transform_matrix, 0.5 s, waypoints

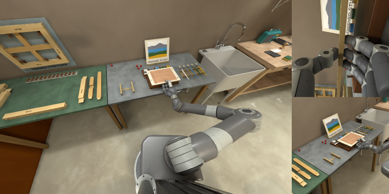R 691 -32 82, 96 26 4, 3 1 -100, 4, tips 0 -13 172, 30 14 176, 0 14 176, -30 14 176. Base. Camera 13 158 776, 58 1 -81, 2 -100 0
matrix: 0.264 0.035 0.964 0.691 -0.964 0.007 0.264 -0.032 0.003 -0.999 0.035 0.082; gripper: 0.004; thumb: 0.000 -0.013 0.172; index: 0.030 0.014 0.176; middle: 0.000 0.014 0.176; ring: -0.030 0.014 0.176
base: 0.000 0.000 0.000

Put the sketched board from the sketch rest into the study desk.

matrix: 0.273 -0.029 0.962 0.687 -0.962 -0.004 0.273 -0.033 -0.004 -1.000 -0.029 0.076; gripper: 0.000; thumb: 0.000 0.020 0.150; index: 0.030 -0.003 0.169; middle: 0.000 -0.003 0.169; ring: -0.030 -0.004 0.169
